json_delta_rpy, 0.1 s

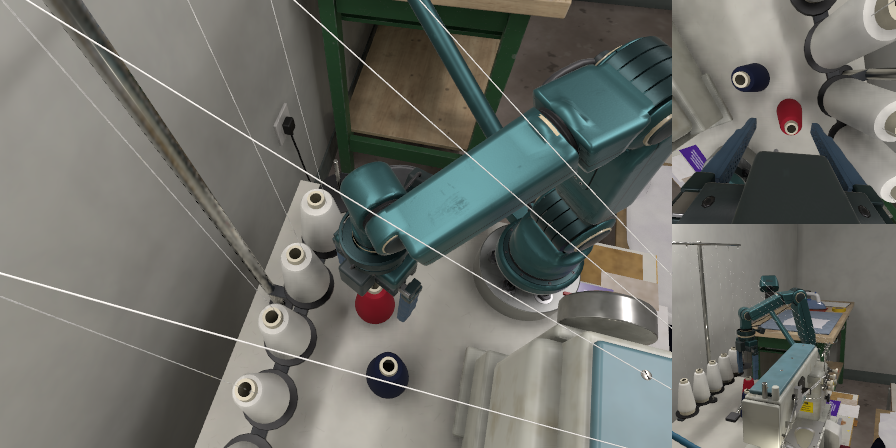R 236 -54 898, 0 1 -100, 34 -94 -1, 80. Camera 321 96 1424, -15 -44 -89, -88 47 -9

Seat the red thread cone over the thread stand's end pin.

{"arm": {"position": {"x": -0.7, "y": -1.0, "z": 0.2}}}
